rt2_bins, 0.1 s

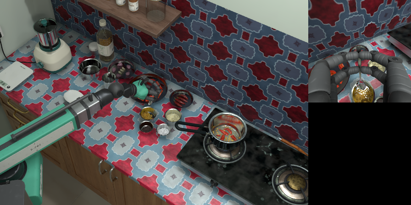R 400 -691 991, 31 -82 -48, -94 -33 -4, 0, tips 18 -8 129, 18 6 129, -18 9 130, -18 -8 131. Camera -875 -470 2481, 62 -10 -78, -16 -99 0

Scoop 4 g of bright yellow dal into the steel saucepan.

0 128 128 121 128 128 128 255 128 128 128 128 128 128 128 128 128 128 128 128
